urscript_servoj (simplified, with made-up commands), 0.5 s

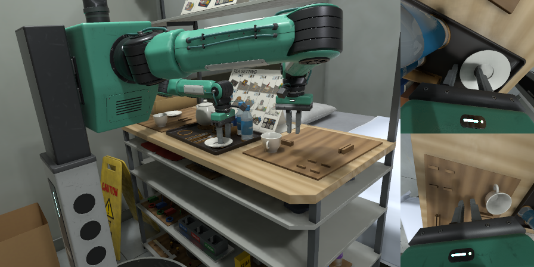R joints 102 67 -116 111 89 -75 22, 518 -387 111, 0 0 -100, -36 93 0, 16. L joints 66 8 -87 96 -113 92 9, 475 -81 23, -1 1 -100, -98 -21 1, 46. Torso joints 693. Base. Camera -306 -942 427, 58 76 -30, 78 -63 -8
right: servoj([1.7839, 1.1756, -2.0246, 1.9380, 1.5517, -1.3014, 0.3775])
right: rq_move(218)
left: servoj([1.1507, 0.1447, -1.5235, 1.6754, -1.9794, 1.6017, 0.1513])
left: rq_move(149)
set_torso([0.693])
set_base([0.000, 0.000, 0.0000])

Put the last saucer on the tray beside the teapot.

right: servoj([1.7848, 1.1751, -2.0242, 1.9396, 1.5515, -1.3026, 0.3796])
left: servoj([1.1826, 0.2010, -1.4864, 1.7603, -1.9363, 1.6485, 0.1996])
left: rq_move(148)
set_base([0.000, 0.000, -0.0001])
